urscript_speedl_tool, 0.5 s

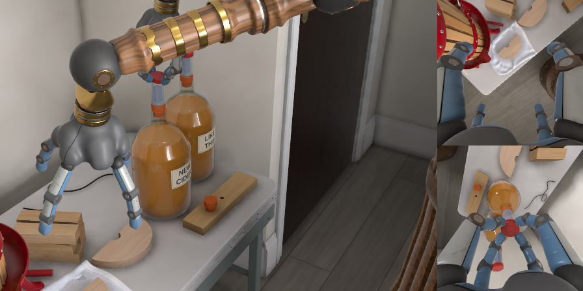R -149 662 1430, -15 98 10, -62 -17 76, 37, tips 0 -27 178, 28 0 178, 0 30 179, -29 0 178. L -239 667 922, -18 97 16, 50 -5 86, 195, tips 0 110 179, 110 0 179, 0 -110 179, -110 0 179. Camera 1084, 0 52 85, 100 -1 0

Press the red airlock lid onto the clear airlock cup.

speedl(in_tool([0.003, 0.008, 0.006, 0.14, -0.04, 0.00]), a=5) # right
rq_move(226) # right
set_thumb([0.000, 0.000, 0.000]) # right
set_index([-0.002, -0.001, -0.001]) # right
set_middle([0.000, 0.000, 0.000]) # right
set_ring([0.001, 0.002, -0.001]) # right
speedl(in_tool([0.000, 0.000, 0.000, 0.00, 0.00, 0.00]), a=5) # left
rq_move(0) # left
set_thumb([0.000, 0.000, 0.000]) # left
set_index([0.000, 0.000, 0.000]) # left
set_middle([0.000, 0.000, 0.000]) # left
set_ring([0.000, 0.000, 0.000]) # left
